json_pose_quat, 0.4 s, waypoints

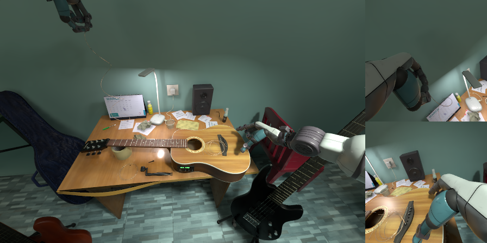R 654 -350 135, 19 68 -71, 96 -26 1, 85, tips 21 -14 151, 21 130 153, 8 54 92. L 936 328 565, 17 -20 -97, -93 28 -22, 0, tips 24 -48 133, 28 -66 136, 9 -56 80. Base. Head -6 40. Camera 225 -8 636, 76 -8 -64, -10 -99 0
{"right": {"position": [0.654, -0.350, 0.135], "rotation": [0.230, -0.734, -0.561, -0.306], "gripper": 0.085, "thumb": [0.021, -0.014, 0.151], "index": [0.021, 0.130, 0.153], "middle": [0.008, 0.054, 0.092]}, "left": {"position": [0.936, 0.328, 0.565], "rotation": [0.011, -0.585, 0.800, -0.132], "gripper": 0.000, "thumb": [0.024, -0.048, 0.133], "index": [0.028, -0.066, 0.136], "middle": [0.009, -0.056, 0.080]}, "base": [0.000, 0.000, 0.000], "head": [-0.100, 0.700]}

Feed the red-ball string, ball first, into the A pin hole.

{"right": {"thumb": [0.021, -0.015, 0.152], "index": [0.021, 0.129, 0.153], "middle": [0.009, 0.054, 0.092]}, "left": {"position": [0.936, 0.328, 0.567], "thumb": [0.025, -0.051, 0.131], "index": [0.029, -0.062, 0.134]}, "head": [-0.101, 0.700]}
